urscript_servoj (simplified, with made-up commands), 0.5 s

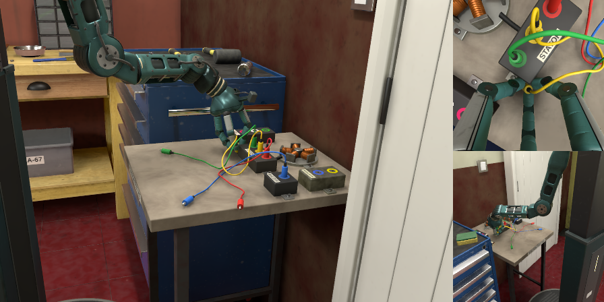R joints -36 8 78 -37 -44 -152, 479 175 832, 26 -22 -94, -92 -35 -17, 13, tips 0 -15 152, 12 7 152, -14 8 152. Torso joints 791. Base. Camera 338 -949 1246, 9 93 -36, 100 -9 3
servoj([-0.6332, 0.1361, 1.3572, -0.6502, -0.7720, -2.6571])
rq_move(232)
set_thumb([0.000, -0.015, 0.152])
set_index([0.012, 0.007, 0.152])
set_middle([-0.014, 0.008, 0.152])
set_torso([0.791])
set_base([0.000, 0.000, 0.0000])

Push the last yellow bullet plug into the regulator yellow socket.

servoj([-0.6960, 0.1175, 1.3116, -0.8662, -0.7226, -2.4708])
rq_move(238)
set_thumb([0.000, -0.013, 0.152])
set_index([0.012, 0.007, 0.151])
set_middle([-0.012, 0.008, 0.152])
set_base([0.000, 0.000, -0.0001])
